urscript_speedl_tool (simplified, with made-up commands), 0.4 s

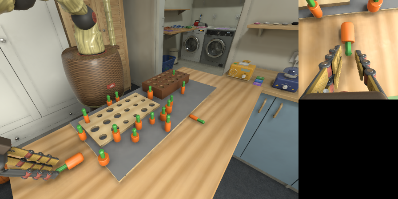R -297 377 212, 37 87 33, 68 -1 -73, 29. Camera 419, -1 55 83, 100 2 0

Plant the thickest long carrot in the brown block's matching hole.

speedl(in_tool([-0.013, 0.000, 0.021, 0.00, 0.00, 0.00]), a=5)
rq_move(199)
